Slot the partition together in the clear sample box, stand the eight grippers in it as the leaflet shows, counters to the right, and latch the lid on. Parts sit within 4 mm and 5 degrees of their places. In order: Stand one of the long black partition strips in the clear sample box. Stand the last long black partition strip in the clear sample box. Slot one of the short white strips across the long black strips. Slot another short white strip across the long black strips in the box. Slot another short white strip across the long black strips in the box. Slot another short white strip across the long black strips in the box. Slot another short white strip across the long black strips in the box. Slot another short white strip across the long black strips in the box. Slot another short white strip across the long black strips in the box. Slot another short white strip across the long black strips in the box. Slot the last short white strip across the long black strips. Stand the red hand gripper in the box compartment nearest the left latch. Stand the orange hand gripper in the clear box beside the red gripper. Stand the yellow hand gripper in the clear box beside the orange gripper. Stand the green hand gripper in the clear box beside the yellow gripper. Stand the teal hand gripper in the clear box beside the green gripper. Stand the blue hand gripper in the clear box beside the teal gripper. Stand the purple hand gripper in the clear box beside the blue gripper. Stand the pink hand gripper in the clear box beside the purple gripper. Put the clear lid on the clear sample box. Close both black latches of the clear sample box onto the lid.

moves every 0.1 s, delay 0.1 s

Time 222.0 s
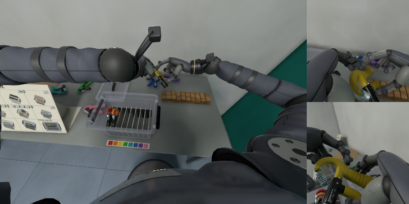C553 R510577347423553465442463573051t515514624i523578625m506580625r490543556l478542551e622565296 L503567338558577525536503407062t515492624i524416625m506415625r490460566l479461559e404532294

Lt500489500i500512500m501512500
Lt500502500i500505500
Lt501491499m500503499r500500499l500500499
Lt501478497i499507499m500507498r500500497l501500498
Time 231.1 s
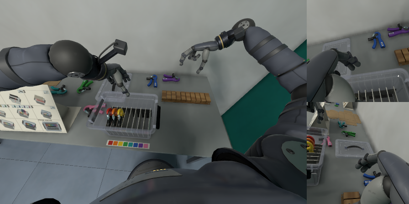C553 R547575362466590471415484550075t515502624i523591626m507592626r490540566l478539559e621556299 L476573330538593505522496403076t515499624i524408626m506408626r490460566l478460559e386533281

L529479507508489489500
L530480507508488489500e524491519
L531480507508488489500e528490520
L532480507507490490500e530492520
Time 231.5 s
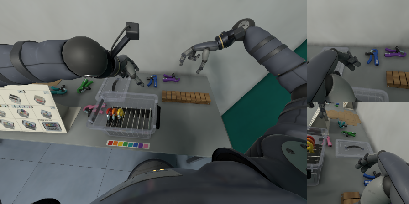C553 R547575362466590471415484550075t515502624i523591626m507592626r490540566l478539559e621556299 L487565333549585521537502407076t515499624i524408626m506408626r490460566l478460559e394531287

L528482506506492491500e528493516
L520487505504494494500
L511493502502496497500
hold
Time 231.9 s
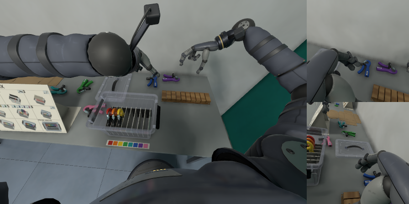C553 R547575362466590471415484550075t515502624i523591626m507592626r490540566l478539559e621556299 L500556336555575535550504413076t515499624i524408626m506408626r490460566l478460559e406527295

L500500500501500499500
L499500500
L499500500500500500500
hold
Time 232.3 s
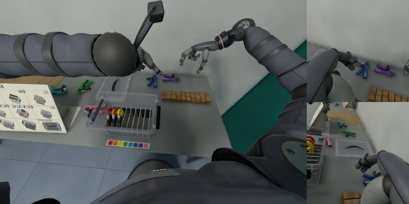C553 R547575362466590471415484550075t515502624i523591626m507592626r490540566l478539559e621556299 L501556337556574536550504414076t515499624i524408626m506408626r490460566l478460559e406527295

hold
B500500504
B500500511
B500500519
B500500527
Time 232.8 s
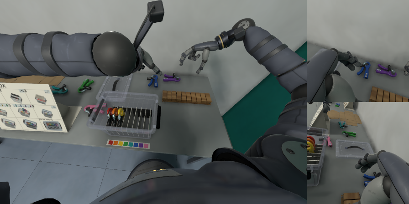C553 R547575362466590471415484550075t515502624i523591626m507592626r490540566l478539559e621556299 L500556337556575536550504414076t515499624i524408626m506408626r490460566l478460559e406527295

B500500534
B500500541
R498500500 L499500500 B500500547
B500500553
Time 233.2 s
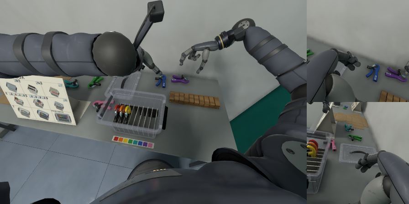C553 R547575362466590471415484550075t515502624i523591626m507592626r490540566l478539559e621556299 L500556337556575536550504414076t515499624i524408626m506408626r490460566l478460559e406527295

L498500499 B500500559
B500500565
B500500569
B500500573
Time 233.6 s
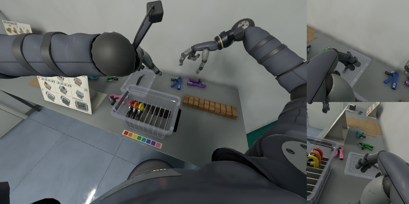C553 R546575362466590471415484550075t515502624i523591626m507592626r490540566l478539559e621556299 L500556336556575536550504414076t515499624i524408626m506408626r490460566l478460559e406527294

R499499500 B500500576
B500500579
L499500500 B500500581
B500500583
